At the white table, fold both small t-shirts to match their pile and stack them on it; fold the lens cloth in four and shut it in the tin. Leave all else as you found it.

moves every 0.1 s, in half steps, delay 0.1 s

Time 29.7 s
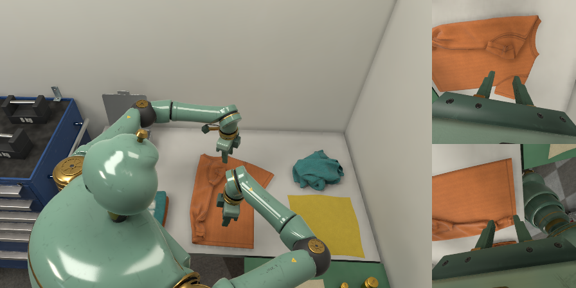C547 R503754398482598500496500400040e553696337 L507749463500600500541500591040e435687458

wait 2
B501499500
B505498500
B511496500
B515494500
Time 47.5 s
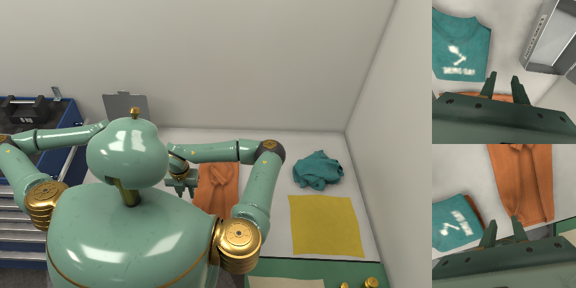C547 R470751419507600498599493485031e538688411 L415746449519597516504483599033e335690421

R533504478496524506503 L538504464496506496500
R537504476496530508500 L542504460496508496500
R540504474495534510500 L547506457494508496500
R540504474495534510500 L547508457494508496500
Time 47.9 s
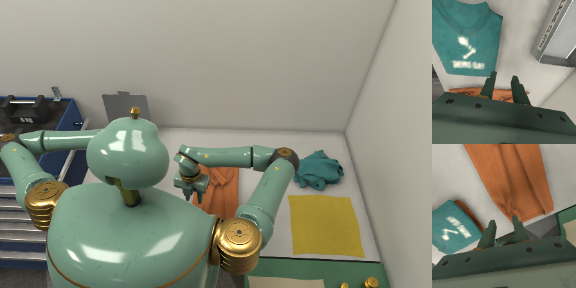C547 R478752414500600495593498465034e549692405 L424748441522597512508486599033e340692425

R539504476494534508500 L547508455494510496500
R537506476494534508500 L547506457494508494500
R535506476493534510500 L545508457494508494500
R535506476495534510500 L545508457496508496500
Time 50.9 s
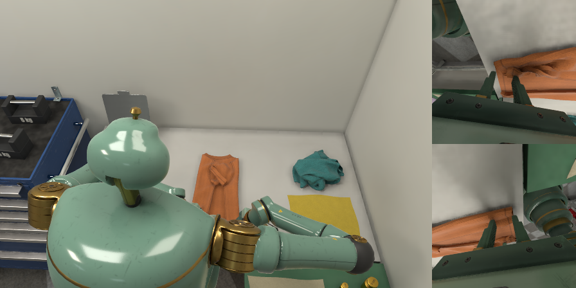C547 R512779391459591502494500400034e584705343 L482777393538591485537500593036e395726431

R504510504 L496512508
R504510502 L498510508
R502508500 L500508506
R500504500 L500506502
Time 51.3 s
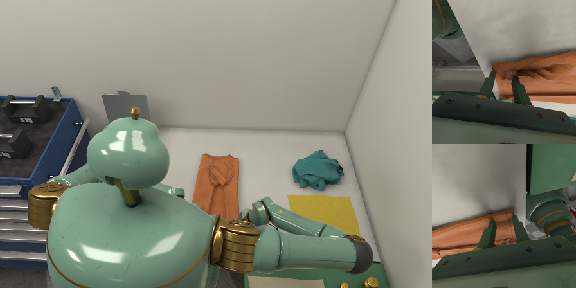C547 R512781392459591502494500400034e583705343 L481780394538591485537500593036e394727430

R498504502 L500504498
R498504500 L502504498
R498504500 L502504498
R498504500 L502504498
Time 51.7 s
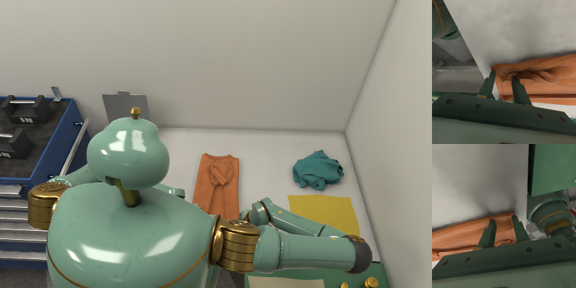C547 R512782392459591502494500400035e583706343 L482781394538591485537500593036e394727430

hold
L500504500
R498502500
R498504500
hold
R500504500500502500497 L502504500500500500496
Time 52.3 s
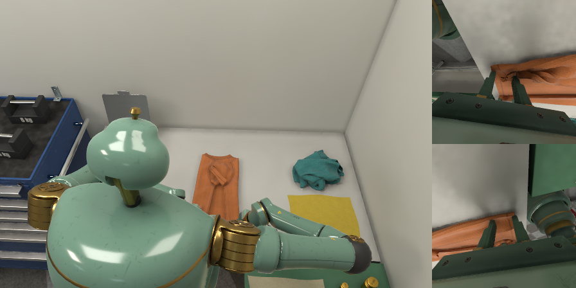C547 R512782392459591502494500400035e583706344 L482781394538591485537500593036e394728430

hold
R500504502500500500495 L502504500498500500495
R500504504 L502506502
R500504504500500500495 L500504502500500502495
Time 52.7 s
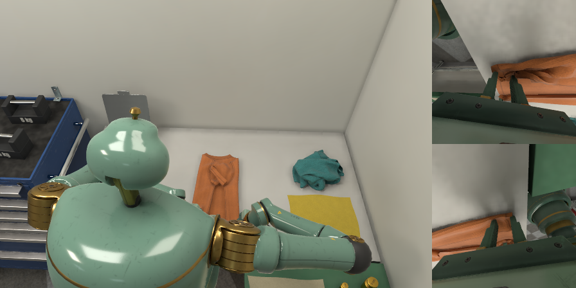C547 R512782392459591503494500400027e583706344 L482781394538591485537500593027e394728430

R500504504 L502504504
R500504504500500500495 L502506502500500500496
R500504504 L502506504
R500504504500500500496 L500506502498500500495
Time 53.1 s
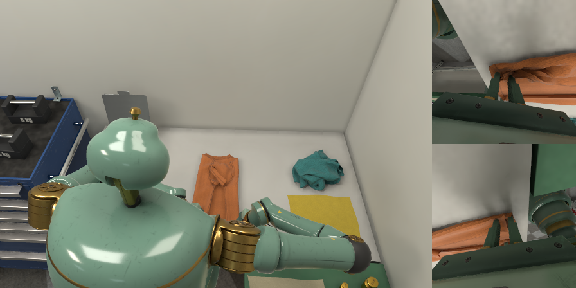C547 R512782393459591503494500400017e583707344 L482781395538591486537499593018e395728430

R500504506 L502504504
R500504504500500500496 L500506504500500502497
R500504504 L502506504
R500504504500500500497 L502506502500500502497
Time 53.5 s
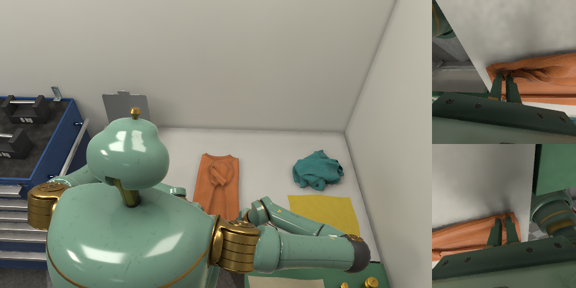C547 R512782394459591503494500400010e583707345 L483781396538591485537499593010e395727430

L502506504
R500504504500500500495 L500506504500500500495
R500504504 L500506504
R500504504 L500506504
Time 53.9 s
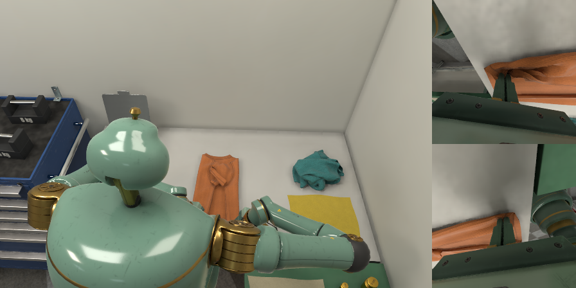C547 R512782394459591503494500400002e582707345 L483781396538591485537499593002e395727430

hold
R500506502
L500506502
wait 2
R502494504 L500496506
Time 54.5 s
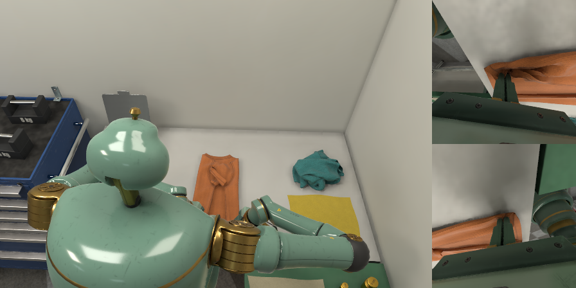C547 R512782395459591503494500400002e582707345 L483781397538591485537500593002e395727430

R502486508 L501486510
R499480510 L501480510
R500476508 L500476508
R500476508 L500476508
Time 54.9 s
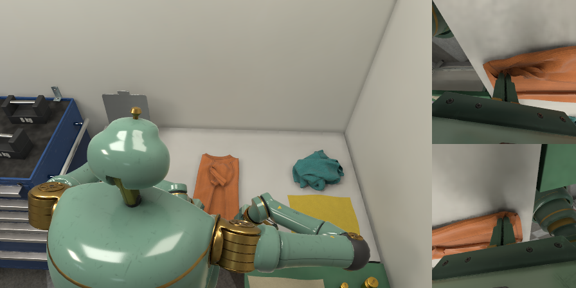C547 R512779397459591503494500400002e583706346 L483778398538591485537500593002e395725432

R500478508 L502478508
R500486506 L500488506
L500496502
hold
